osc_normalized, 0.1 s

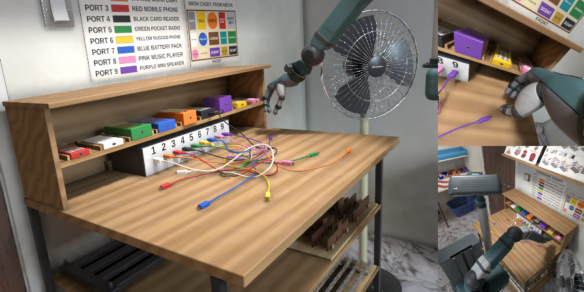R 23 713 881, -27 18 -95, 35 93 8, 26, tips 15 26 124, 24 67 125, 7 67 125. Base. Camera -1165 11 1117, 75 61 -25, 61 -79 -8

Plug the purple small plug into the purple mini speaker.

[-0.032, -0.008, -0.019, -0.011, -0.124, 0.154, 0.46, 0.000, 0.000, 0.000, 0.000, 0.000, 0.000, 0.000, 0.000, 0.000, 0.000, 0.000, 0.000]
